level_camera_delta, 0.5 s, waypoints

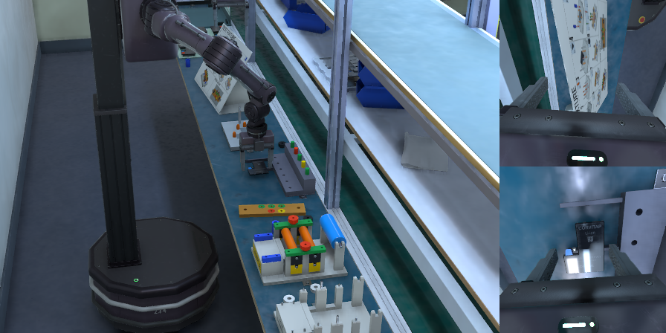R 22 1213 2236, 0 100 0, 98 0 20, 82. L -76 922 2888, 0 100 0, -99 0 -11, 110. Base. Camera 1238, 0 48 88, 100 0 0

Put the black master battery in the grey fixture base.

R501501500500500500494 L500500500 B500500500
